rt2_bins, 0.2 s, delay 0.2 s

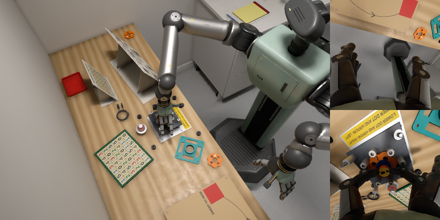R 536 -266 85, 0 -1 -100, 52 85 -1, 20, tips 0 -22 129, 23 104 128, 0 16 130, -23 96 135. L 440 282 278, 0 0 -100, 0 -100 0, 126, tips 0 76 145, 23 -74 147, 0 -74 147, -23 -74 147. Base. Camera 888 263 1222, -29 -43 -86, -80 61 -4

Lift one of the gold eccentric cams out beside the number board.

0 128 128 129 128 128 128 245 128 128 128 128 128 128 128 128 128 128 127 129 128 128 128 128 128 128 0 128 128 128 128 128 128 128 128 128 128 128 128 128 128 128
